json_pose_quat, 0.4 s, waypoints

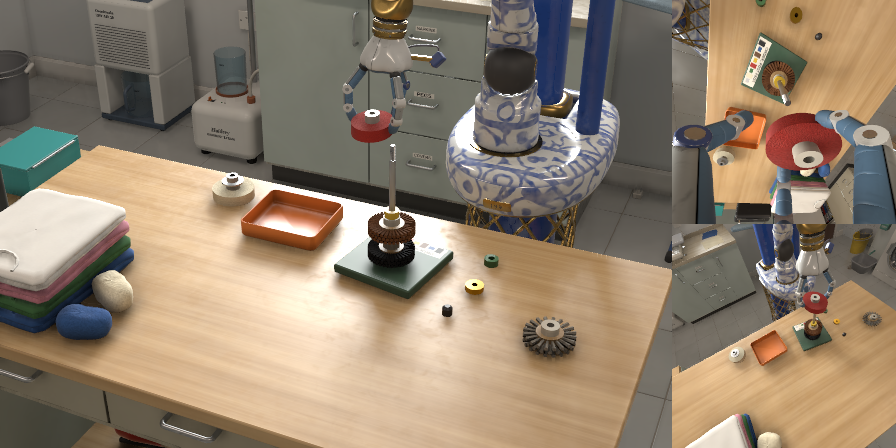R 474 -120 319, 14 -4 -99, 97 -21 15, 80, tips 0 -47 147, 42 24 147, -42 24 147. Base. Camera 2023 522 1105, -77 -37 -52, -42 91 -2
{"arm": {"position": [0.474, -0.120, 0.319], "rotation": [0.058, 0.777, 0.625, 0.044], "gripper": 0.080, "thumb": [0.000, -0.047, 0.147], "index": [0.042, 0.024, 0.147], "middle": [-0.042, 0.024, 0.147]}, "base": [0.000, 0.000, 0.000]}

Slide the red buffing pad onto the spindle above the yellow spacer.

{"arm": {"position": [0.464, -0.108, 0.314], "rotation": [0.058, 0.777, 0.625, 0.038], "gripper": 0.064, "index": [0.025, 0.020, 0.144], "middle": [-0.025, 0.022, 0.144]}}
